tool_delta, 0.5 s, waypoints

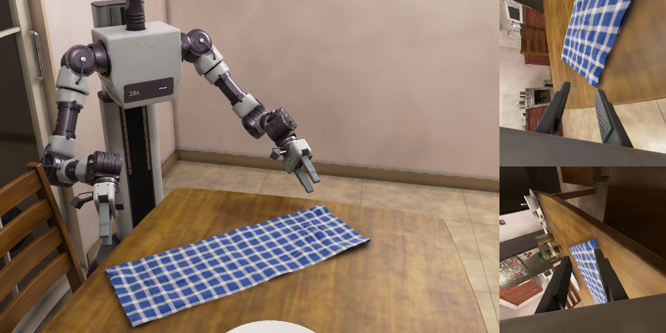R -359 753 1099, 13 52 -84, -9 86 51, 39. L 190 753 1383, 43 52 -74, -26 86 45, 43. Camera 813, 0 44 90, 100 0 0

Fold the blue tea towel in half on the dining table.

R501468437500500500524 L500471432500500500520
